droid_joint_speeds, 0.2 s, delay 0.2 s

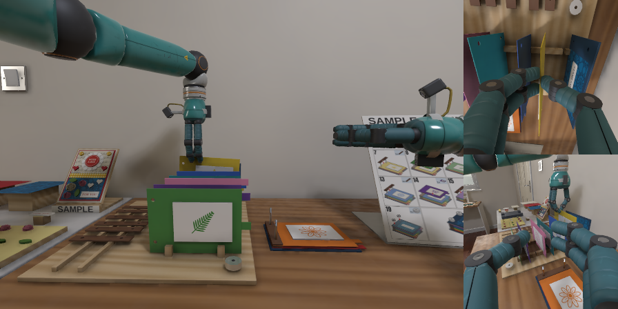R joints 86 13 -11 46 111 -80 12, 600 124 214, -21 98 0, 98 21 0, 26, tips 0 -22 145, 12 21 146, -12 21 147. L joints 109 75 -80 52 -79 92 36, 607 479 160, 1 -1 -100, 83 56 0, 0, tips 0 7 145, 12 -7 146, -12 -7 146. Torso joints 400. Base. Head 36 4. Camera 172 53 212, 81 58 -8, 58 -81 0

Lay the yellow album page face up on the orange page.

[0.00, 0.00, 0.00, 0.00, 0.00, 0.00, 0.00, 0.79, 0.000, 0.000, 0.000, 0.000, 0.000, 0.000, 0.000, 0.000, 0.000, 0.42, -0.14, 0.02, -0.40, -0.14, 0.43, -0.16, 1.00, 0.000, 0.000, 0.000, 0.000, 0.000, 0.000, 0.000, 0.000, 0.000, 0.000, 0.000, 0.000, 0.00, 0.00, 0.00]
